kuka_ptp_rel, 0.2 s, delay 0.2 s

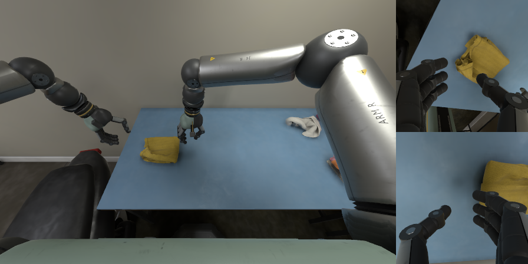R joints 109 7 -109 91 -68 20 77, 518 38 126, -1 9 -100, -14 99 9, 34, tips 0 -27 145, 23 25 147, 0 25 146, -23 25 147. L joints 121 68 -120 104 -70 24 -111, 511 346 151, 8 -34 -94, 50 -80 33, 45, tips 0 32 145, 23 -30 147, 0 -30 147, -23 -30 147. Torso joints 657. Base. Head 0 49. Camera 133 3 601, 66 0 -75, 0 -100 0

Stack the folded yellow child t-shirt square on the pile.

R: PTP_REL {A1 -0.95, A2 -1.98, A3 0.59, A4 -2.61, A5 0.11, A6 -0.01, A7 1.78}
R: GRIP(33.5)
L: PTP_REL {A1 2.38, A2 -2.16, A3 -1.63, A4 0.80, A5 -1.81, A6 -0.89, A7 6.33}
L: GRIP(45.4)
